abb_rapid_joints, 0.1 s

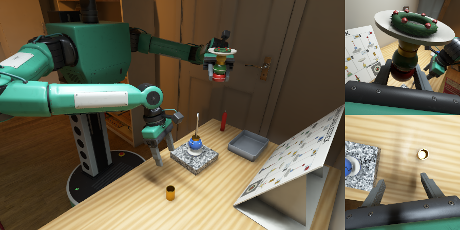R joints 88 50 -95 104 -106 73 -128, 631 -251 108, 27 2 -96, 9 -100 0, 76. L joints 76 31 -65 92 96 -36 -18, 708 -26 331, 37 -88 -30, -92 -39 0, 45. Torso joints 609. Base. Camera 910 -691 541, -44 76 -48, 86 51 2
T_ROB_R: MoveAbsJ [87.6,49.9,-95.4,104.4,-106.0,73.4,-128.0], vmax, fine, tool0;
T_ROB_R: g_MoveTo 76.0;
T_ROB_L: MoveAbsJ [75.9,31.2,-65.5,91.9,95.7,-36.0,-18.2], vmax, fine, tool0;
T_ROB_L: g_MoveTo 44.6;
Set_torso [608.6];
Set_base [0.0,0.0,0.0];

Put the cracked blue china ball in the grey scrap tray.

T_ROB_R: MoveAbsJ [86.5,48.8,-96.3,113.2,-118.8,71.7,-113.8], vmax, fine, tool0;
T_ROB_L: MoveAbsJ [74.5,33.9,-63.1,89.1,97.9,-37.3,-22.0], vmax, fine, tool0;
T_ROB_L: g_MoveTo 35.0;
Set_torso [609.9];
